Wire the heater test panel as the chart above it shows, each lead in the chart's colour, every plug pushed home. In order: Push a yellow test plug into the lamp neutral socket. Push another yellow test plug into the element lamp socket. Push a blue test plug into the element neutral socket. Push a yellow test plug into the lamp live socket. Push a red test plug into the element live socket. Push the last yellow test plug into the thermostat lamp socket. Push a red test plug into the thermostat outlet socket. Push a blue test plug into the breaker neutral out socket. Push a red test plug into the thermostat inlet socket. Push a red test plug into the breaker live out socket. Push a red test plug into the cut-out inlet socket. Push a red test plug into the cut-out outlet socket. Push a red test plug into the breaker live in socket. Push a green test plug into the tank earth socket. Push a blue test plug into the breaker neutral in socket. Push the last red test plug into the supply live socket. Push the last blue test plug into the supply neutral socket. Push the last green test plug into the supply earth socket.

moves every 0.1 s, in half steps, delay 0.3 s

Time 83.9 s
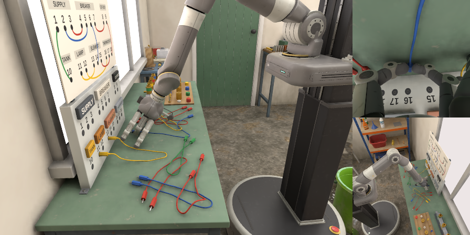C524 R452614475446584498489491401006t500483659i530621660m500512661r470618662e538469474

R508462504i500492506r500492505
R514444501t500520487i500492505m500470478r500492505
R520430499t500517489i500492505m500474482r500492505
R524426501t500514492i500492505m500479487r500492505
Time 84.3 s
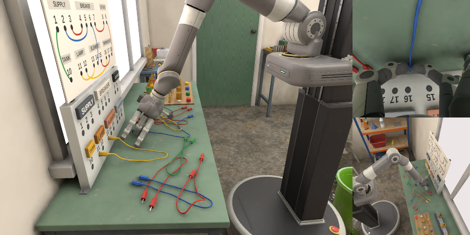C524 R453611476446584499489492401005t500483659i530614665m500511661r470611667e541466474

R524426499502498498500t500514491i500492505m500478486r500492504
R519432485504494498500t500516490i500492504m500475484r500491504
R509442466504490498500t500518488i500492504m500473480r500493503
R497458442504486498500t500520487i500493503m500470478
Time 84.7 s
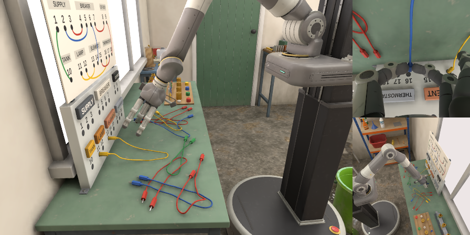C524 R458595476446584500489493401005t500483659i530605671m500511661r470602673e550452474

R485476425504486498500m500471478
R479502423504490498500t500518489i500496502m500473481
R475526433504494498500t500514491i500495502m500478485r500496502
R470548457502496500500t500511493i500496502m500482489
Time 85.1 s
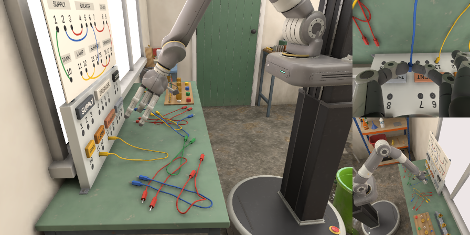C524 R458584467447585498498496400005t500483659i530596676m500511662r470594676e555447471

R469560479t500512492i500499500m500481488r500499501
R468562493t500514491i500502499m500478485r500502499
R468554499t500516490m500475483
R470540501t500518488i500503499m500473480r500502499
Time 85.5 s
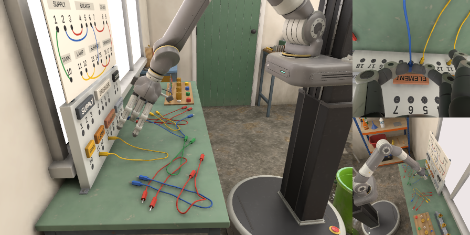C524 R452591454448586498502499400005t500483659i530591678m500511662r470591678e550457463

R474524501t500520487m500470478
R482512501t500519487i500501500m500471478
R490504502t500518488i500499500m500473481r500499500
R496500500t500514491i500496502m500478486r500496502
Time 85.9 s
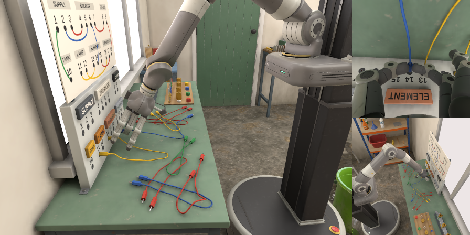C524 R445602453448585498502498400005t500483659i530594677m500511662r470594677e543467463

Rt500511493m500482489r500497501
Ri500499500r500499500
R500500500i500501499r500502499
hold
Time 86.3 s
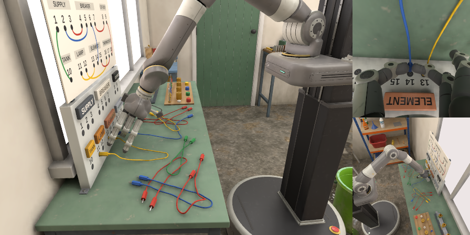C524 R443603454448585497502498400005t500483659i530592677m500511662r470592677e542468463

R496498502500496500500
R492496502500492500500i500502499r500502500
R490496504500492500500
R490500502
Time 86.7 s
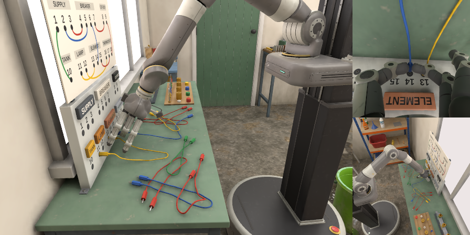C524 R443603453448585497503498400005t500483659i530593677m500511662r470593677e542468464

R490502500
R490500500
R492498500
R494500500
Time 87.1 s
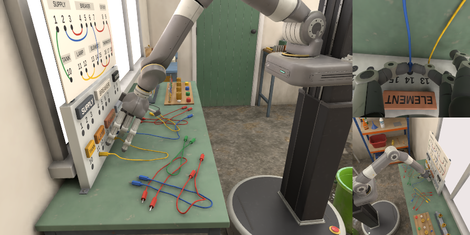C524 R441603454448585495507498400005t500483659i530594676m500511662r470595677e540469468

R492500500
R490498500t500513492m500480487
R488498499t500515491m500477485
R488498499t500517489m500474482
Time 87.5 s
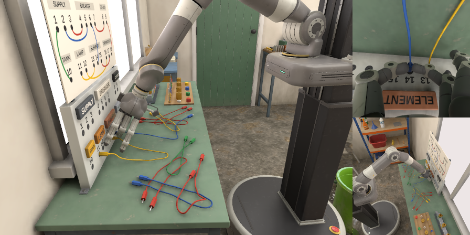C524 R439603454448585495507498400005t500483659i530594676m500511662r470595677e540469468

R486496497t500518488m500472479
R482496497t500520486m500469476
Rt500521485m500468474
Rm500468475
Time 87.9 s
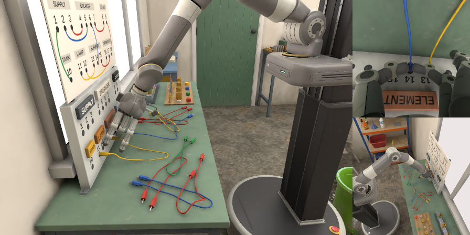C524 R439602454448586495508499400005t500483659i530594676m500512662r470595677e539470470

hold
hold
R492498498500502500500t500515491m500477485
R498500500500500500500t500504498m500494497
R500500500t500499500m500501500
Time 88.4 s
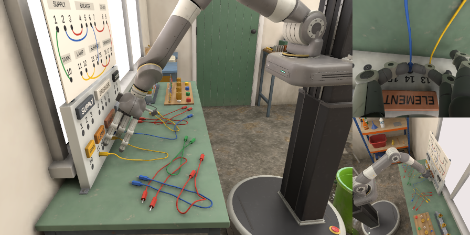C524 R438602454449586494509499400005t500483659i530594676m500512662r470595677e539470470

R502500500500500500500t500497500m500502500
R512504499500494502500t500496500m500504500
R522508499502486504500t500494500i500504498m500507500r500504498
R522512499502482504500t500497499i500517491m500506499r500516491
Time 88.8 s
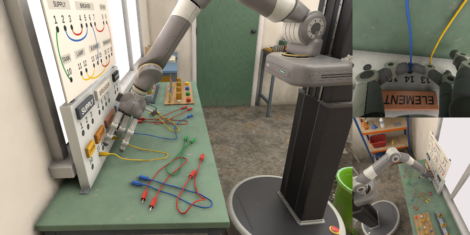C524 R439602454449586493510499401007t500482659i530594676m500512662r470595677e539470471

R516512497500482504500t500500499i500520489r500523486
Ri500517490m500501499r500522486
R504502500i500515489m500500499r500515489
Rr500508493
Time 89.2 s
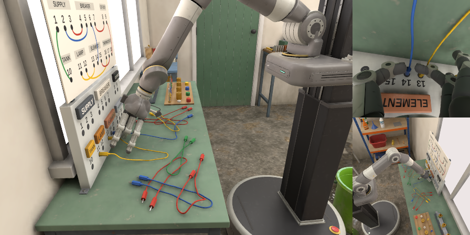C524 R443605453447584488523500403017t500478659i530607669m500518661r470608670e539469474

Rt500505499i500509493m500495499r500505495
Rt500505500m500495500
Rt500505500m500495500
R500498500500498500500t500501499m500497498r500501500
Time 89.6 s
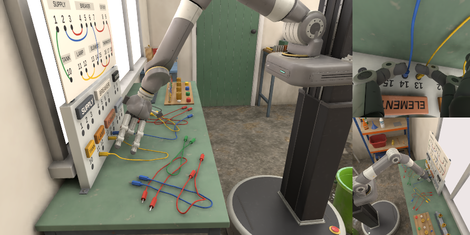C524 R443605453447584487523500403015t500480658i530622659m500518660r470622659e539468475

Rt500506496i500495505m500489494r500497503
R500500500t500501499i500500501m500497499r500500501
R498500500t500504498i500495504m500492497r500495504
R494500500t500505498i500494505m500492497r500492506
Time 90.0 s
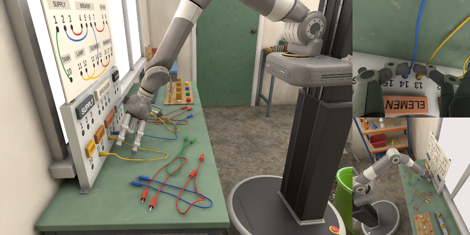C524 R443605453447584487524500403004t500484657i530624658m500511658r470624657e539468476

R488498501t500507497i500492507m500490495
R484498501t500513493i500496503m500483489r500492506
R480498501t500516491i500497502m500477485r500492505
R478500501t500513492i500497502m500480487r500492505
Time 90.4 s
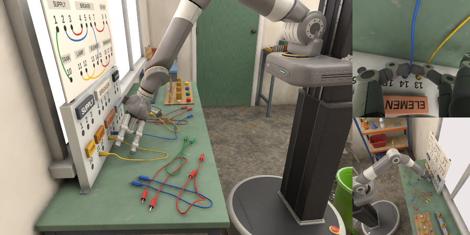C524 R442605453447584487524500403000t500487656i530615665m500507657r470617663e538469476

R474498499t500510495i500496503m500483491r500492505
R474496497t500509496m500485493r500494504
R472494497t500506497i500499500m500489495
R470494497t500504499i500504497m500492498r500500501
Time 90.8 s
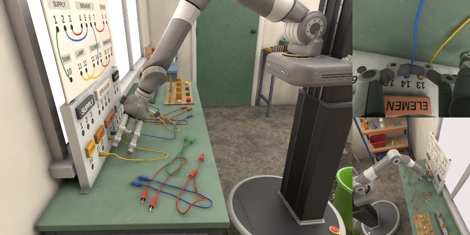C524 R441606453448584487524500403000t500489655i530611668m500507656r470608669e537471477

Rt500502500i500506496m500495500r500504498
Rt500500501i500503498m500498502r500506496
Ri500504497r500507495
R472494495t500500501i500505496r500507495
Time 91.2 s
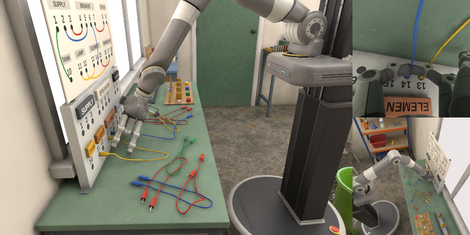C524 R440605454448584487524500403000t500489655i530613666m500507656r470606671e537471478

R476496495t500498501i500508493m500501502r500507495
R480496495t500493502i500505496m500508503r500509493
R486496495t500489503i500505496m500513504r500510492
R498494498t500489503m500513504
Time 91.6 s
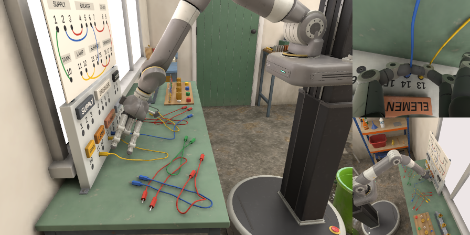C524 R440605453447584487524500403000t500487656i530618663m500508656r470614665e537471477

R510488498t500488504i500505496m500511503r500505496
R520484501i500504496m500506501
R530478505t500498500m500501500
R528462511
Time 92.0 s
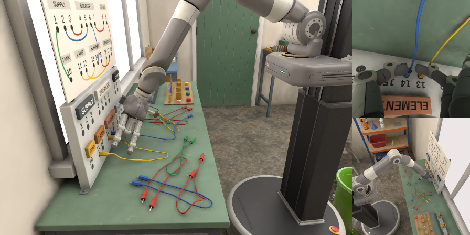C524 R440604453447584487524500403020t500478658i530621660m500521660r470624658e538469477

R527448517
R527438523500502498500t500501500
R527442531500510498500m500499500
R526456541500518498500
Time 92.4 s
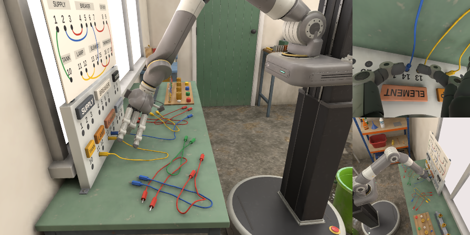C524 R447596455447584487524500403024t500475658i530624657m500523660r470625657e543460478

R528476555498528498500
R529492569498540500500
R532506582498550500500
R532514584498556500500
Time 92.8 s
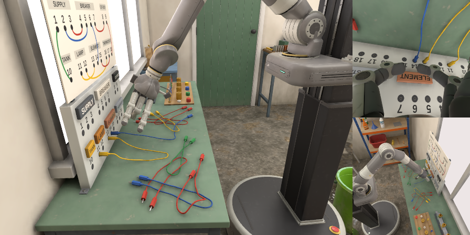C524 R453586465446584493511499401023t500476658i530624657m500522660r470625657e551450478

R532518590498558500500
R532518592498558500500
R532518592498558500500
R530520589498558500500
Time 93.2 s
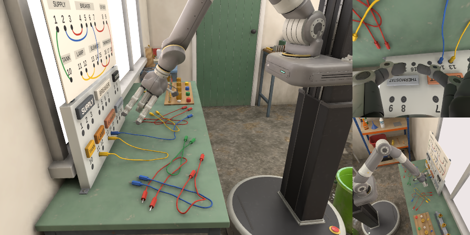C524 R461589484448584512471496404022t500476658i530624657m500522660r470625657e554451464

R526526581500554500500
R523532571500546500500
R516534553500532500500
R508534538500522500500
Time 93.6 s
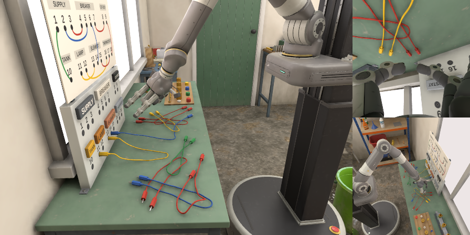C524 R468593504457585531433494426022t500476658i530624657m500522660r470625657e553457455

R505530522502512500500
R500522508
R500512500
R500504502500500500500
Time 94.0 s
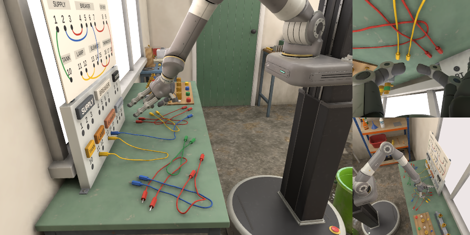C524 R471601513464585538421493439022t500476658i530624657m500522660r470625657e549465453

R500500500
hold
hold
hold
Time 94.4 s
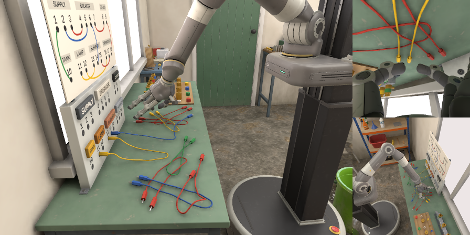C524 R470602513463585539421494439022t500476658i530624657m500522660r470625657e548466452

R494518506500502500500
R487536511500504500500
R485546515500504500500
R487544515
R487530517
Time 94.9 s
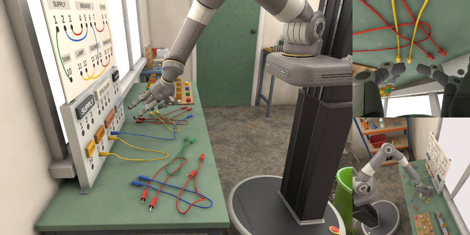C524 R470605514464585539420494440022t500476658i530624657m500522660r470625657e545470453

R485514521
R483506523
R483504521
R489506516
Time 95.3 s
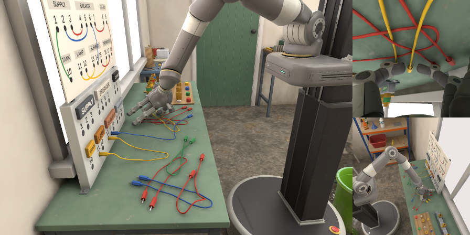C524 R466613517464585540419494441022t500476658i530624657m500522660r470625657e541477456

R496510508
hold
Rt500500501
R498506502500502500500t500504501m500495500
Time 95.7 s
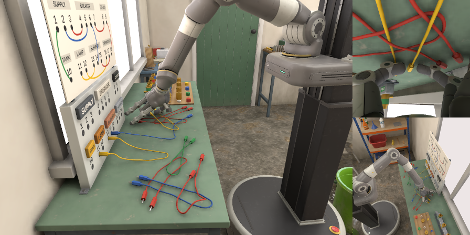C524 R464614521465585540419494441022t500476657i530625656m500522660r470625657e539478459

hold
R500504500500500500500i500499501m500494500
Rt500503501m500494500
Rt500503501m500494500
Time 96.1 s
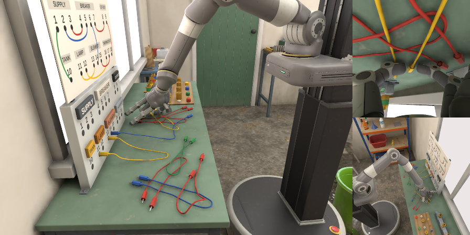C524 R464614521465585540419493442018t500478657i530626656m500520660r470625657e539478459

R498504500t500503500m500494499
Rt500499500m500499499
R498506500t500507496i500495504m500488493r500496503
Rt500514492i500493506m500477485r500493506
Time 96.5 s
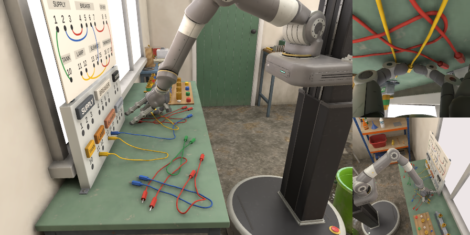C524 R464614522465585540419493442009t500481658i530626656m500513661r470625657e539478459

Rt500519489i500493506m500471479r500493506
Rt500519488i500493506r500492506
Rt500520488i500493506m500471479r500492506
Ri500492506m500470478r500492506
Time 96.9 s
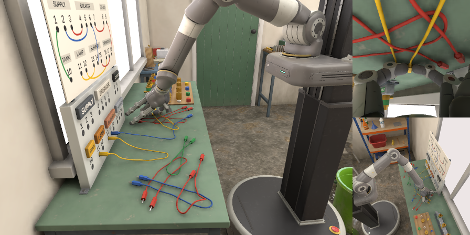C524 R464614521464585539419493442006t500482658i530624657m500511660r470620660e539478460

Rr500492505
Rt500521487i500492506r500492505
Rr500492505
R500506500i500492506r500492505
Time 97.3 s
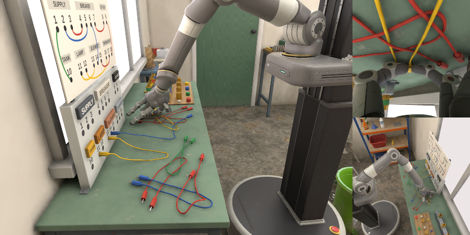C524 R464614521464585539419492442006t500482658i530622659m500511660r470611667e539477460

R500502500m500469477r500492504
R500492500
R502476498
R502460492502498498500t500522486i500492506r500496501
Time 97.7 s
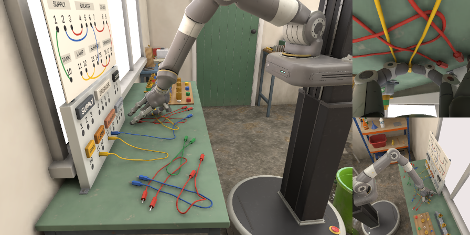C524 R463614521464585539419492442006t500482659i530621660m500511660r470602673e539477460

R503444474502492498500t500519488i500492505m500473481r500495502e529460481
R504436454502486498500t500516490i500492505m500477485r500492503e539450476
R505438426502478498500t500512492i500492505m500482489e547444472
R508442408502472498500t500514491i500492505m500479487r500498501e551444472
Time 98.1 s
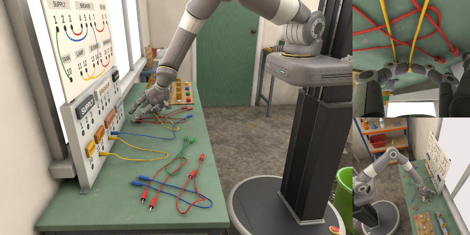C524 R464607520464585539420493441005t500482659i530613666m500511661r470595676e543471458

R507450394502466498500t500516490i500492504m500476484r500502499e551448476
R503456388500460498500t500518488i500492504m500473481r500504499e547454486
R499464384500454498500t500520487i500493503m500471479e538458498
R495472382502450498500t500522485m500469476e527462513
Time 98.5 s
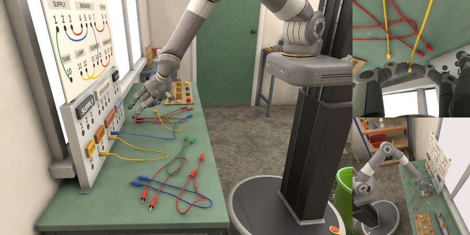C524 R465594502458585533432495426005t500482659i530603672m500511661r470590678e554458453

R491478381502448498500i500497502e515470523
R485482381502448498500r500501499
R483486379502454498500
R481488377500464500500
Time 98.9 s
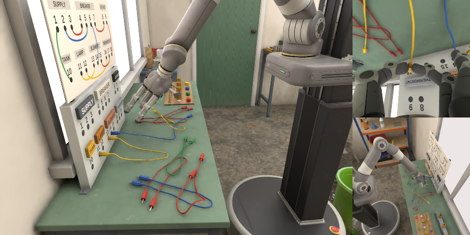C524 R464586476450585517463497407005t500482660i530595675m500511661r470594677e560450453

R481492379500476500500
R481496385500484498500t500520486m500470478r500499500
R478510401500488500500t500517489i500497501m500475483r500496502
R475528423500492500500t500514491i500494502m500479487r500493503
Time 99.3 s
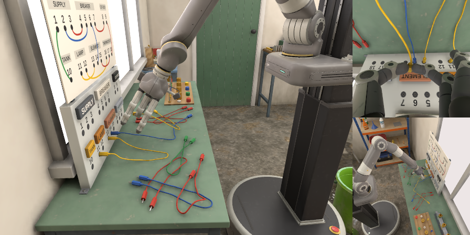C524 R460583449448585502494499400005t500482660i530594676m500511661r470595676e561451451

R472548451500496500500t500512492i500496502m500482489r500496502
R471560471t500511493i500499500m500483490r500501500
R468562489t500513492i500503499m500480488
R466556498t500515490m500477485r500504499
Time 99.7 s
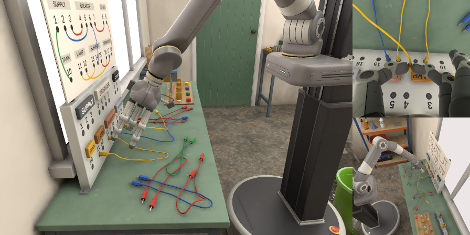C524 R454587428449586499502500400005t500482660i530591678m500511661r470590678e558460444

R470542503t500517489i500503499m500475483r500503499
R474526503t500519487i500502499m500472480
R482512501t500521486m500470478
R488504501t500518488i500499500m500474482r500499500
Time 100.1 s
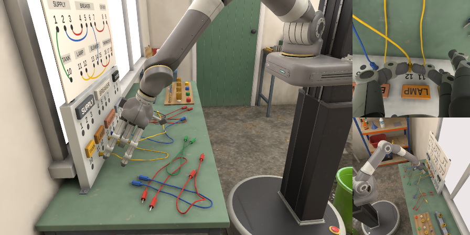C524 R447600426449586499502500400005t500482660i530593677m500511661r470593677e551472442

R494502502t500515490i500495502m500479486r500496501
Rt500511493i500496502m500483490
Ri500499501r500499500
Ri500502499r500502499
